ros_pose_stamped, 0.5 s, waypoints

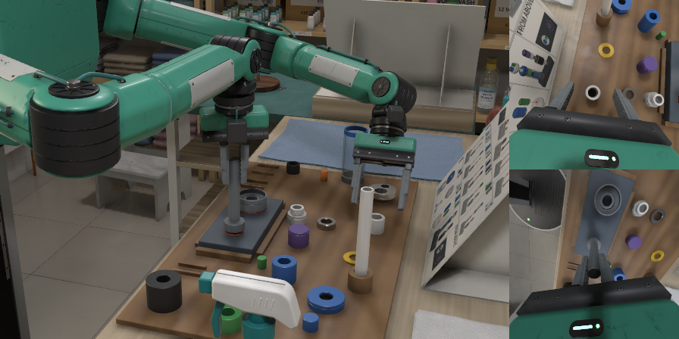R 511 -58 144, 0 1 -100, 90 44 0, 19. L 748 68 74, 1 -57 -82, -100 -1 0, 74. Base. Camera 860 -1105 619, -26 88 -39, 96 29 1
right_pose: {position: {x: 0.5112, y: -0.0581, z: 0.1441}, orientation: {x: -0.530, y: -0.848, z: -0.003, w: 0.003}}
right_gripper: {position: 0.0189}
left_pose: {position: {x: 0.7480, y: 0.0683, z: 0.0736}, orientation: {x: 0.679, y: -0.670, z: 0.213, w: 0.211}}
left_gripper: {position: 0.0740}
base: {forward: 0.0000, left: 0.0000, turn_left: 0.000}

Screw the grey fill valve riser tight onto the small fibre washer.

right_pose: {position: {x: 0.5116, y: -0.0574, z: 0.1441}, orientation: {x: -0.892, y: -0.451, z: -0.004, w: 0.001}}
right_gripper: {position: 0.0000}
left_pose: {position: {x: 0.7481, y: 0.0687, z: 0.0736}, orientation: {x: 0.679, y: -0.670, z: 0.213, w: 0.211}}
base: {forward: 0.0002, left: 0.0000, turn_left: 0.000}
